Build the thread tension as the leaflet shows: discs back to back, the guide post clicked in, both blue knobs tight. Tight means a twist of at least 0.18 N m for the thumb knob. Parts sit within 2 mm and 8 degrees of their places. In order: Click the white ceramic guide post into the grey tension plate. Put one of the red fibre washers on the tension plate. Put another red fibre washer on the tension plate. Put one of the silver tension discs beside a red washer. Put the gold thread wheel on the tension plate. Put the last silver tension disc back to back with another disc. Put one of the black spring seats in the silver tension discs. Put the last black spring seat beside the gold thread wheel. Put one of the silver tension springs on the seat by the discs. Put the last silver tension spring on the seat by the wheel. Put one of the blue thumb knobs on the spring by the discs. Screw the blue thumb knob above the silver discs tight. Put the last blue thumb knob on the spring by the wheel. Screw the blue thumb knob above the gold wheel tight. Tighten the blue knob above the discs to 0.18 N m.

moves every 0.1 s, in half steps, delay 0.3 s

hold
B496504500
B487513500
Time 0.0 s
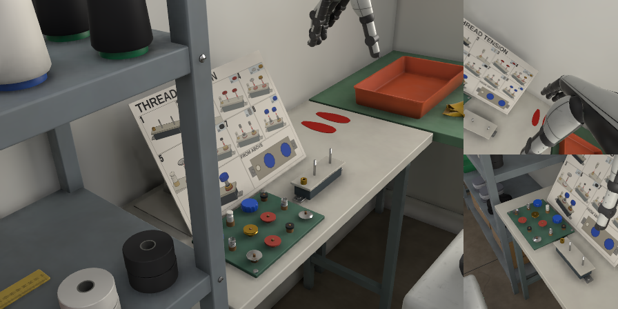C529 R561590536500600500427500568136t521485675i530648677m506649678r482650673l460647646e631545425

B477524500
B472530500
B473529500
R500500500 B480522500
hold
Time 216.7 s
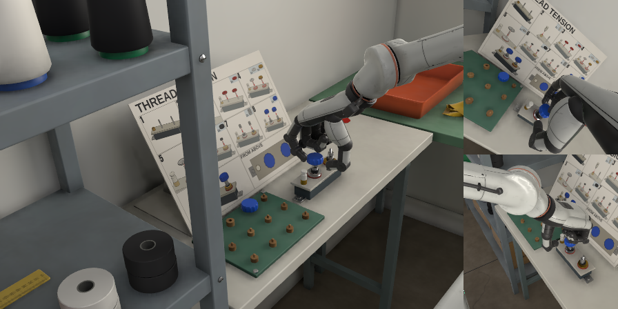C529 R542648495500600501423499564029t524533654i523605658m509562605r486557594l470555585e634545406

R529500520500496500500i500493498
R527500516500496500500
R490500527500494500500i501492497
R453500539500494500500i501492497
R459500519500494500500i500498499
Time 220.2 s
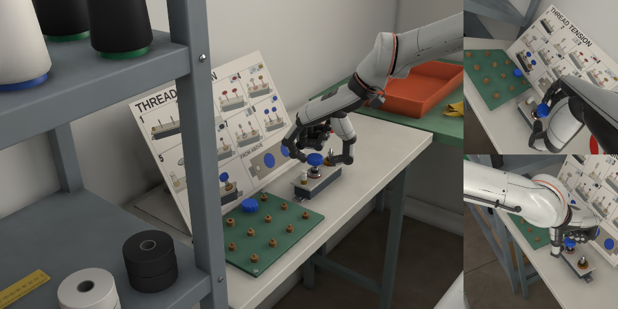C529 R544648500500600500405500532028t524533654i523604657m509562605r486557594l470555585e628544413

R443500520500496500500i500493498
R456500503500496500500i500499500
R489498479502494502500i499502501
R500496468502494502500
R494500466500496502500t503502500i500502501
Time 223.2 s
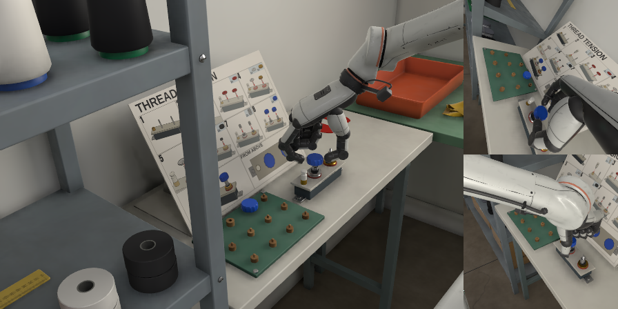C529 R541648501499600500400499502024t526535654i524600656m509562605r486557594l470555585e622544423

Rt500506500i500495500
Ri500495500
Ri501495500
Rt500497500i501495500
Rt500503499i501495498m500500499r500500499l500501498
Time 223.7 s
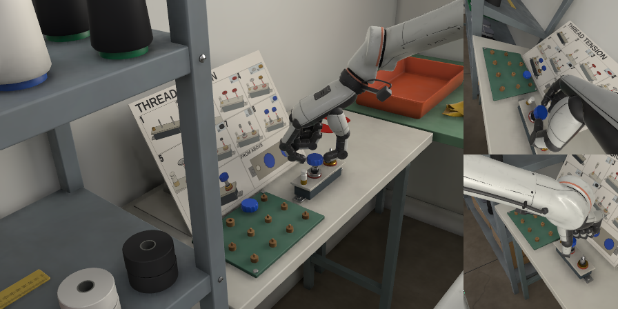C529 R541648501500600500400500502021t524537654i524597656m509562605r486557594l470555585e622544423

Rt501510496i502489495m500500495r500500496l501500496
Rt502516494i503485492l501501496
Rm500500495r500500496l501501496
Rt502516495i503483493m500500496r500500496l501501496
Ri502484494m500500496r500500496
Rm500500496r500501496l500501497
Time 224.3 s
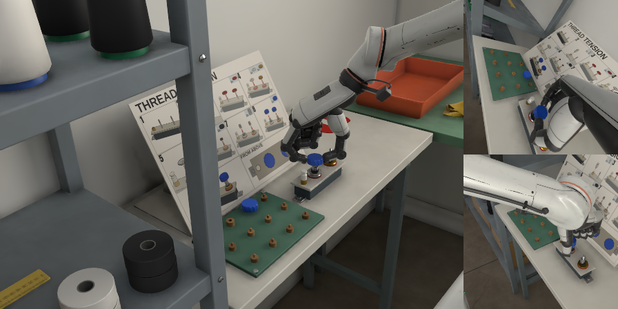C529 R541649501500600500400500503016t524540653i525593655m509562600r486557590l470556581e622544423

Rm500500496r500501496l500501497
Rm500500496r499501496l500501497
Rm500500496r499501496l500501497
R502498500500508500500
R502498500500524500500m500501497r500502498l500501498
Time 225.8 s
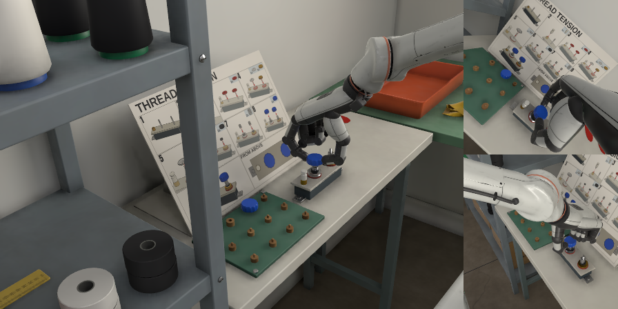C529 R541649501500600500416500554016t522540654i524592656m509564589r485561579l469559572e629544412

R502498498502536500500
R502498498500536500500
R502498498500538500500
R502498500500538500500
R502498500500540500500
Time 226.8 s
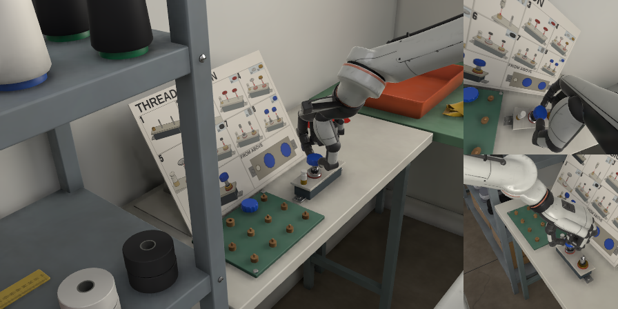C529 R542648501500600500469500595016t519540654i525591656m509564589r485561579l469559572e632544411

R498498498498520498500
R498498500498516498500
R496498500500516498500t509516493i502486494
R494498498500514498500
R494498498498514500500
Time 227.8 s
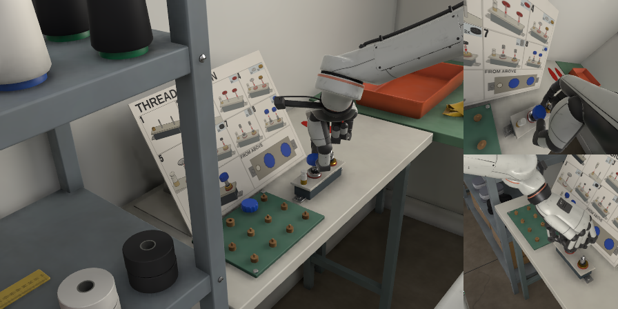C529 R543648501499600500506500600015t519541654i525591655m509564589r485561579l469559572e627544416

R494498500500514498500
R494498500500514498500
R500500500500500500500
hold
hold
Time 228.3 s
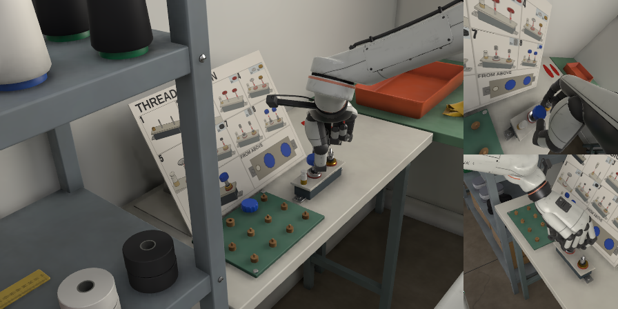C529 R543648500500600501518499598015t519541654i525591656m509564589r485561579l469559572e624544417

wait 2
R496498502t508514495i502489496
Rt503506498i500495498
R496496502t500499500i500501500
Rt500499500
R498494500t501499500i500502500
R500494500t501499500i500502500
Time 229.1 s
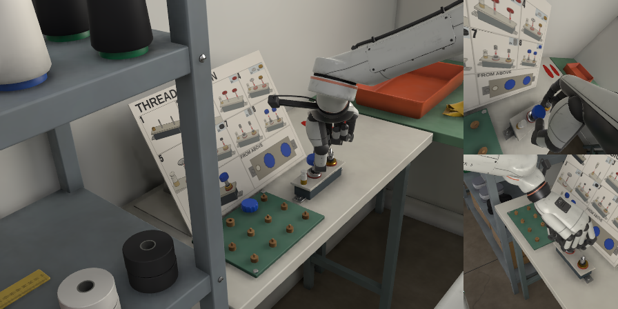C529 R543648500499600501516499599016t521540654i525591656m509564589r485561579l469559572e625544417

R500488500498500500500t500497500i499505500m500500501r500500501l500500501
R500484498t501493501i499507500m500499507r500499502l500499502
R496476496t502494501i499506500m500497510r500497508l501497508
R489472491t502498500m500498511r500498505l501498505
R469476482m500500508r501496506l501498507
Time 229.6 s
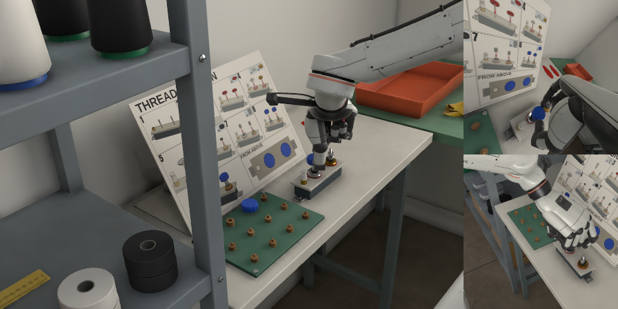C529 R543647501499600501517499599021t521536654i524595656m509564589r485561580l469559572e625544417

R450488471m500501505r501497505l501499506
R432506461498502498500t501500500m500501503
R421520457r500500503
R417530454r499501502
R417534452498502502500
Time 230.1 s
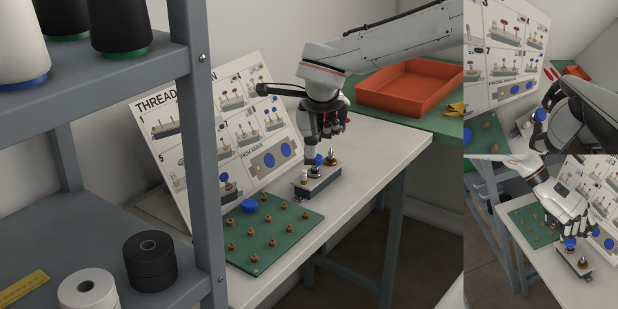C529 R536641497499600501517499599028t523532655i523601656m509562603r486556589l469556582e623544418

R423536457r500501502
R432534463
R446532468498500502500
R459528477
R477524486
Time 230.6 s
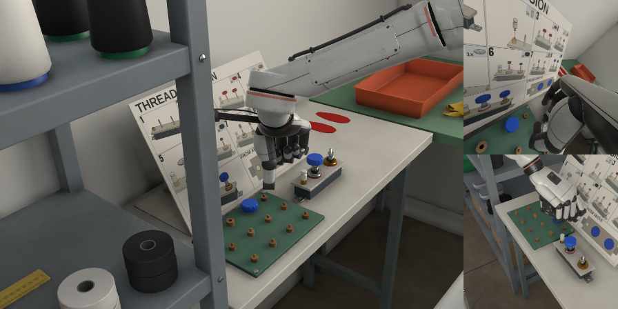C529 R516648485501600500519499598028t523532655i523601656m509562605r486556592l470555584e604547423

R492518495
R500508500
hold
R504498500
hold
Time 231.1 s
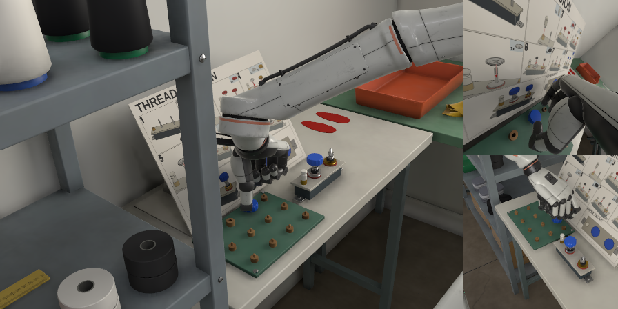C529 R504656479501600500519500598028t523532655i523601656m509562605r486557594l470555584e594550424

hold
hold
hold
R504498500
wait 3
R500508500
R500520498
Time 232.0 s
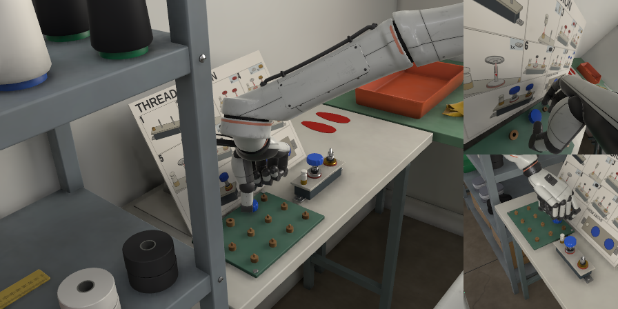C529 R504657479500600500519500598028t523532655i523601656m509562605r486557594l470555584e595550424

R500526498
R500522498
R502516500
R502512500
hold
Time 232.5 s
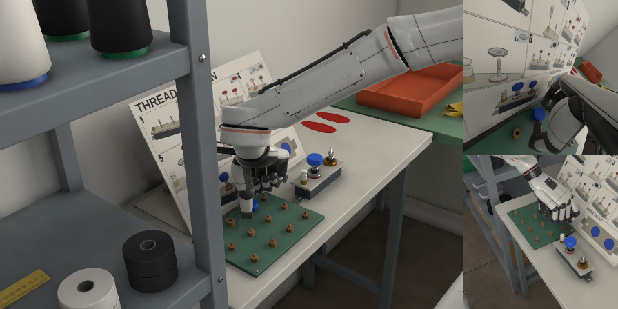C529 R504661478500600500519500598028t523532655i523601656m509562605r486557594l470555584e593551424

hold
hold
Rt501508500i501495500
R504498500
Ri501495500
Ri500495500
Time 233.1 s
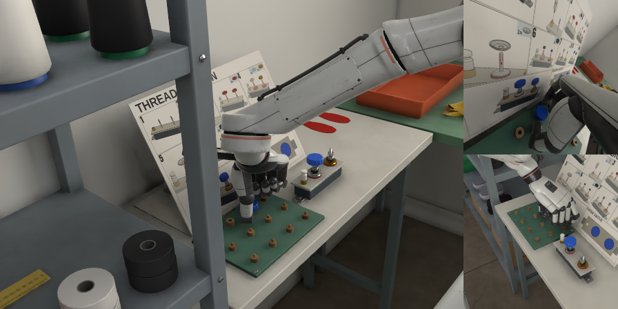C529 R504664478500600500519500598028t523532655i523601656m509562605r486557594l470555584e592551424

Rt500497500i499500500
Rt500500499i500497499m500500499r500501499l500500499
Rt500505498i501495498m500499495r500500496l501500496
Rt501509497i502490497l501501496
Ri501492497m500500495r500500496l501501496
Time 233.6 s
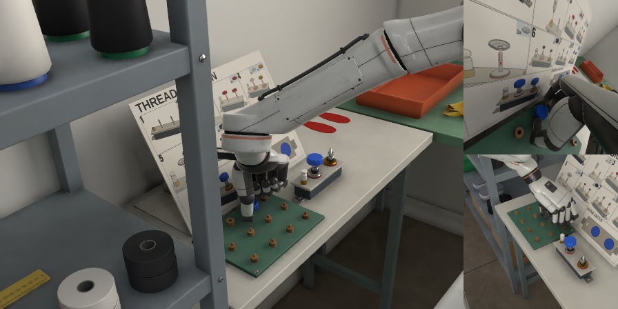C529 R504664478500600500519500598020t524537655i524595657m509562605r486557593l470555584e592551424

Rt500509497i501492497m500500495r500500496l501501496
Rr499500496
Rm500500496r499501496l500501497
Rt501508498m500500496r500501496l500501497
hold
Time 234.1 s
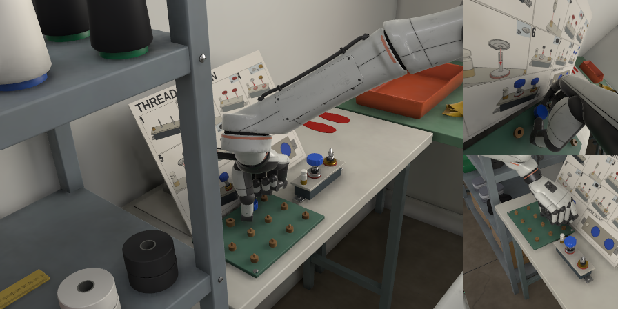C529 R504664478500600500519500598016t524540654i524592656m509562597r486557587l470557578e592551424

Rm500501496r500501496l500501497
R502496500
R502490500
R502484500m500501498r499502499l500501499
R502478500
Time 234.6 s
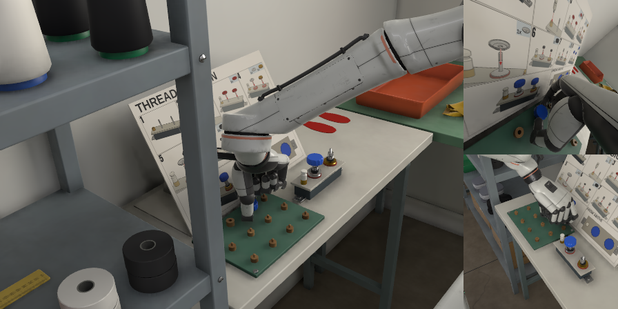C529 R504664478500600500519500598016t524540654i524592656m509562591r486558581l469558574e592551424

R504472502500496500500
R508466505500492500500r500502499
R519462511500486500500
R533460522500478500500
R544460531500470500500
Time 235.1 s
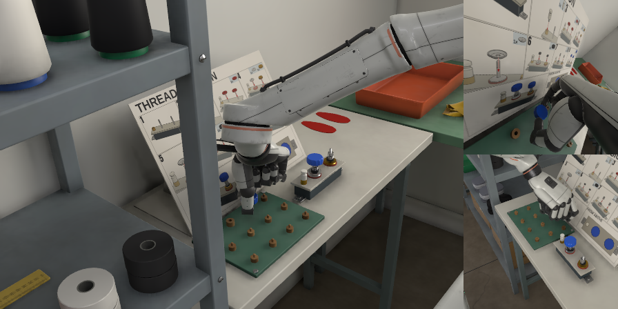C529 R504658479500600500517500599017t524540654i524592656m509564589r486560580l469560572e594550424

R554462538500466500500
R558468540500466500500
R559474540500466502500
R559478542502466502500
R561478544502466500500
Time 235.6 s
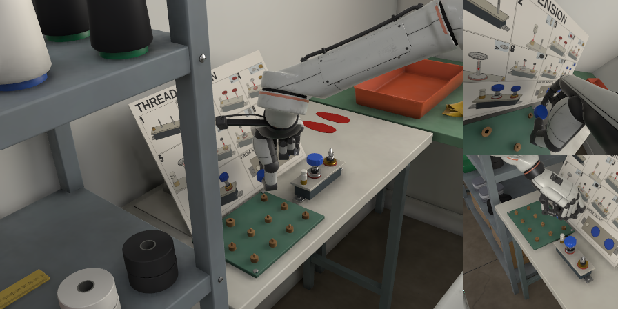C529 R515649486501600499491501600017t524540654i524592656m509564589r486561579l469560572e610545422

R561482542500468500500
R561482542500468500500
R559484542502468500500
R554486540502470500500
R552490535500474500500
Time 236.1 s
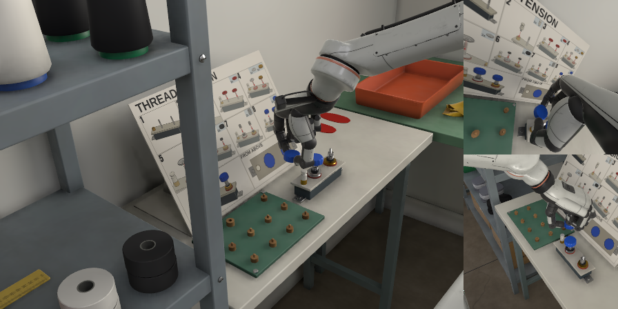C529 R529644497500600499463501593017t524540654i524592656m509564589r486561579l469560572e627544415

R550492533500474500500
R550494535502474500500
R546500535502474498500
R542508531500476498500
R532516524500482500500
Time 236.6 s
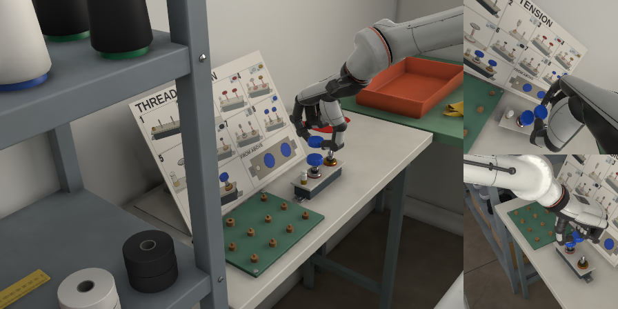C529 R543641507500600499438501579017t524540654i524592656m509564589r486561579l469560572e631544410

R517518511
R508516503
hold
hold
hold
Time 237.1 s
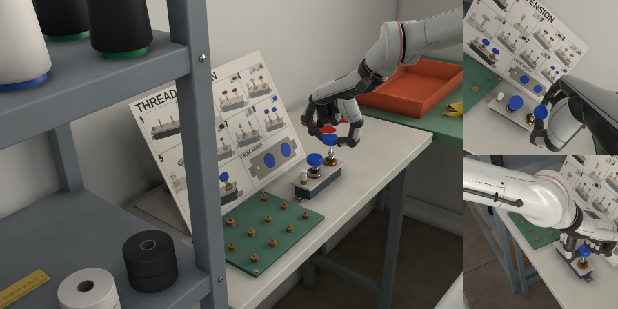C529 R552644514500600500425500566017t524540654i524592656m509564589r486561579l469560572e629544411

R500500500
R500500498500498500500
R503498490
R503498478
R502502470
R502510466
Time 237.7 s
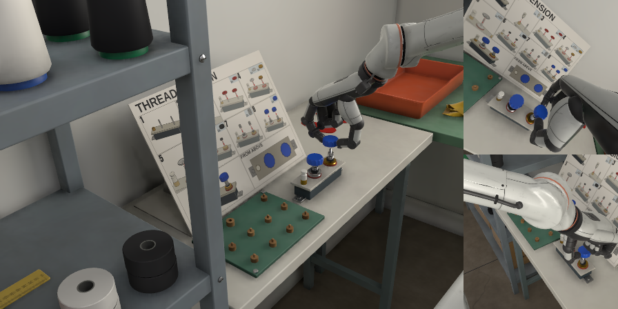C529 R552644514500600500425500566017t524540654i524592656m509564589r486561579l469560572e628544412

R502518474t502508497
R501526484
R500528494
R502526498
R500518500
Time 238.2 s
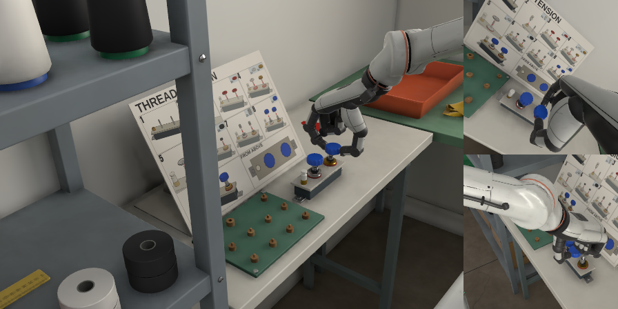C529 R553646507500600500425500566017t524540654i524592656m509564589r486561579l469560572e631545407

R500510504
R500502506
R500500506
R500500504
R500498504
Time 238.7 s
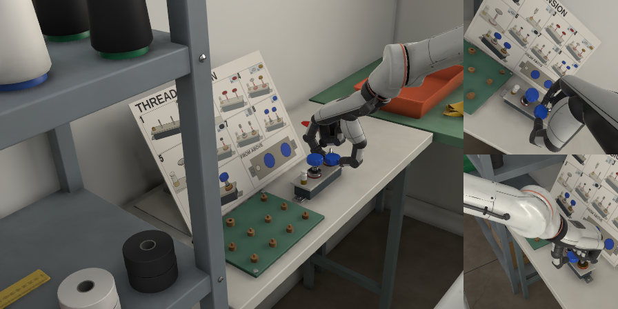C529 R553652507500600500425500566017t525540654i524592656m509564589r486561579l469560572e630544409

hold
hold
R500500500
hold
hold
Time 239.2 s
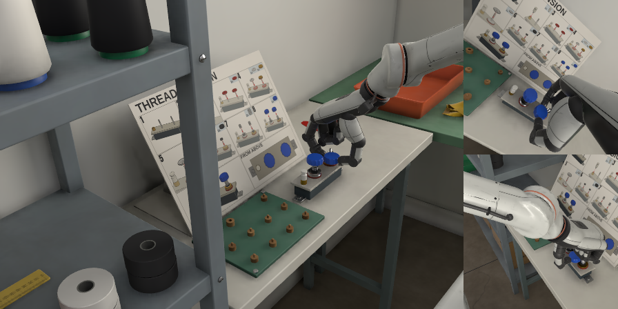C529 R553652508500600500425500566017t525540654i524592656m509564589r486561579l469560572e630544410

hold
hold
hold
R500500500
hold
hold
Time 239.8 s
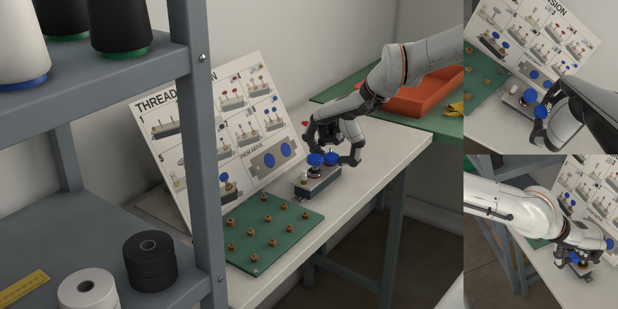C529 R552653508500600500425500566017t525540654i524592656m509564589r486561579l469560572e629544410

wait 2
R500498496
R501496492
R501492490
R503488492
R502478496
R500470500
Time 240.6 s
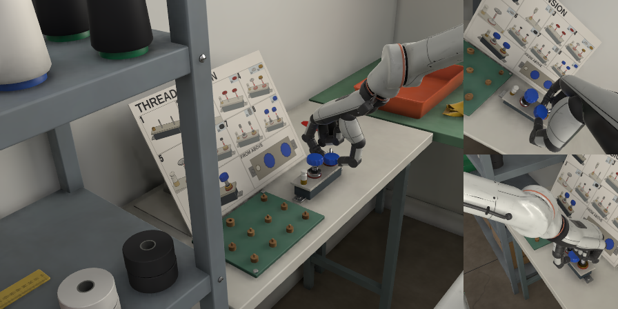C529 R552652507500600500425500566017t525540654i524592656m509564589r486561579l469560572e630544410

R501468508
R503474516
R502484526
R500494532
R498498528
